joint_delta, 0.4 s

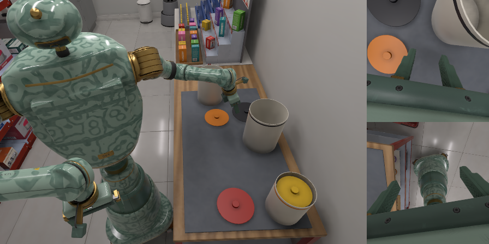R joints 104 19 -104 101 -108 94 -128, 409 -40 348, 0 0 -100, 0 -100 0, 110. L joints -47 23 65 115 73 -102 71, 58 647 197, 8 33 -94, 97 -23 0, 44. Torso joints 490. Base. Camera 735 101 982, -64 25 -72, 39 92 -4

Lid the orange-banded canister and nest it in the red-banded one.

R502500501501501501500500 L521382492422375650366500 T499 B500500500
